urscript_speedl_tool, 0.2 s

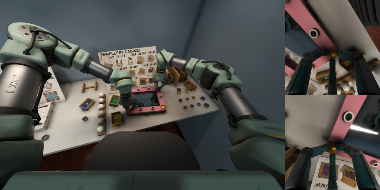R 119 523 513, 1 100 0, -100 1 3, 22, tips 0 -19 147, 16 10 148, -17 10 147. L -83 522 314, 0 100 0, 2 0 -100, 22, tips 0 19 147, 17 -10 147, -17 -10 147. Base. Head 0 50. Camera 1379, 0 77 64, 100 0 0

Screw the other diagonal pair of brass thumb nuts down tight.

speedl(in_tool([0.001, 0.001, 0.000, 0.00, 0.01, 0.88]), a=5) # right
rq_move(242) # right
set_thumb([0.000, 0.004, -0.005]) # right
set_index([-0.008, -0.001, -0.004]) # right
set_middle([0.014, -0.009, -0.008]) # right
speedl(in_tool([-0.001, 0.002, 0.001, 0.03, 0.00, 0.89]), a=5) # left
rq_move(242) # left
set_thumb([0.000, -0.023, -0.008]) # left
set_index([-0.017, 0.011, -0.011]) # left
set_middle([0.018, 0.013, -0.010]) # left
set_base([0.000, 0.000, 0.00])
set_head([0.00, 0.00])
